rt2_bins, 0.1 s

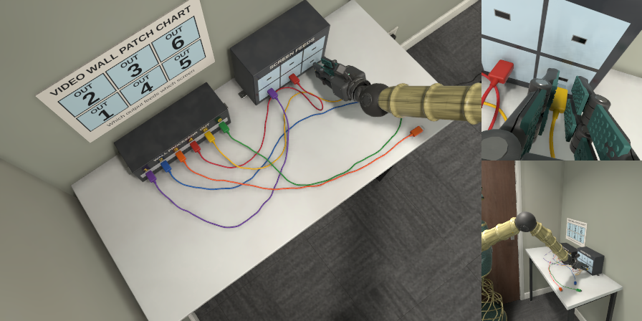R 943 -443 73, 88 3 -48, 3 -100 0, 19. Base. Camera 478 51 1185, 31 -11 -94, -54 -84 -8

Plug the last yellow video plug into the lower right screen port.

0 130 128 128 128 128 128 255 128 128 128
